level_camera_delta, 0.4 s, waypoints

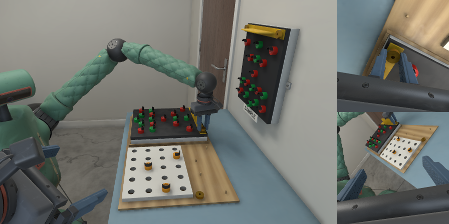R -156 251 305, 34 40 85, 78 37 -49, 110. L 156 484 903, 0 100 0, -94 0 -34, 24. Base. Camera 561, 0 41 91, 100 -1 0

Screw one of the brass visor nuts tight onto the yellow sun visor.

R500500501 L500502499501597500497 B500500500
